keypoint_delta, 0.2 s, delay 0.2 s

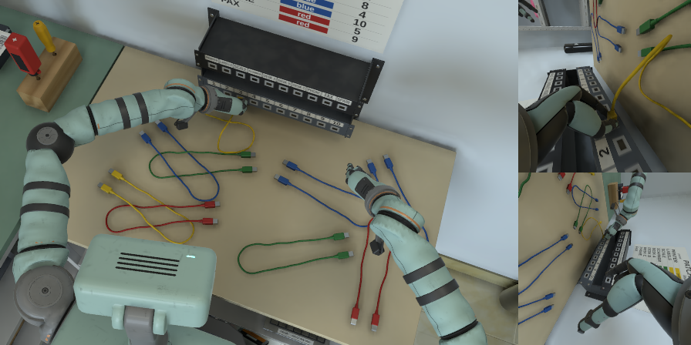R 259 974 441, 43 74 52, -77 0 64, 60, tips 13 -11 103, 13 88 104, 5 37 62. L -16 1112 717, 24 69 68, -95 2 32, 2, tips 17 -28 104, 13 -49 105, 6 -37 53. Base. Camera 1219, 3 91 42, 100 -3 0

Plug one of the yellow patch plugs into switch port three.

R500501503497500502504501497t500500500i501501500m500500500 L502503500503500499495500502t500501500i500500500 B500500500
